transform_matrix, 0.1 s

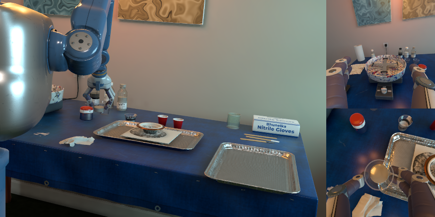R 566 -258 128, 46 -4 -89, -9 -100 0, 45, tips 0 -35 145, 12 28 147, -12 25 147. L 625 230 288, 95 -30 -7, -31 -94 -16, 126, tips 0 75 145, 12 -74 147, -12 -74 147. Camera -878 -318 414, 97 -14 -20, -12 -99 8
right matrix: 0.884 -0.089 0.458 0.566 -0.081 -0.996 -0.038 -0.258 0.460 -0.004 -0.888 0.128; gripper: 0.045; thumb: 0.000 -0.035 0.145; index: 0.012 0.028 0.147; middle: -0.012 0.025 0.147
left matrix: 0.014 -0.307 0.952 0.625 -0.172 -0.938 -0.300 0.230 0.985 -0.159 -0.066 0.288; gripper: 0.126; thumb: 0.000 0.075 0.145; index: 0.012 -0.074 0.147; middle: -0.012 -0.074 0.147

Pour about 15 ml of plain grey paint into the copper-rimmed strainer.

right matrix: 0.843 -0.242 0.480 0.565 -0.217 -0.970 -0.109 -0.284 0.492 -0.012 -0.871 0.128; gripper: 0.030; thumb: 0.000 -0.031 0.145; index: 0.012 0.022 0.146; middle: -0.012 0.023 0.145
left matrix: 0.015 -0.307 0.952 0.625 -0.172 -0.938 -0.300 0.230 0.985 -0.159 -0.067 0.288
